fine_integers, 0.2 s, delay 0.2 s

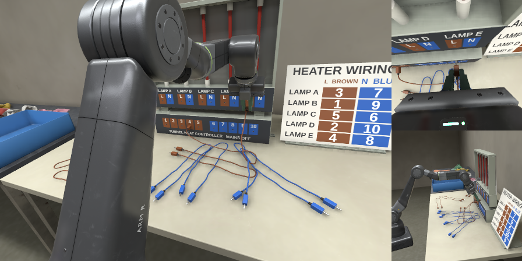R 707 -312 178, 42 -13 -90, -30 -95 0, 12. Base. Camera 45 -176 430, 89 8 -45, 5 -99 -9
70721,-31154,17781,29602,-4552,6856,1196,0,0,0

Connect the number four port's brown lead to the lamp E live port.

72127,-31539,17720,29607,-4549,6850,0,23,-4,-2
